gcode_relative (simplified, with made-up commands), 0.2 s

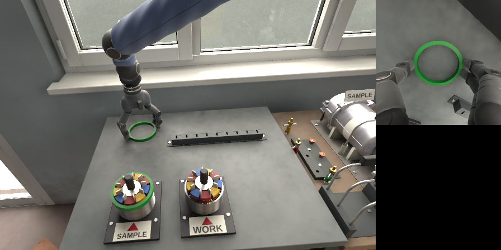R 975 -73 22, 0 0 -100, 4 -100 0, 109, tips 0 -68 177, 15 64 178, -15 63 178. Base. Camera 281 110 593, 67 -39 -63, -53 -85 -4

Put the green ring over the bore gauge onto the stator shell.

G91 G1 X0.5 Y-0.4 Z4.8 A0.0 B0.0 C0.0 S92.9
M100 (thumb) 0.0 5.1 -0.8
M100 (index) 0.0 -4.6 -0.3
M100 (middle) 0.0 -4.9 -0.2
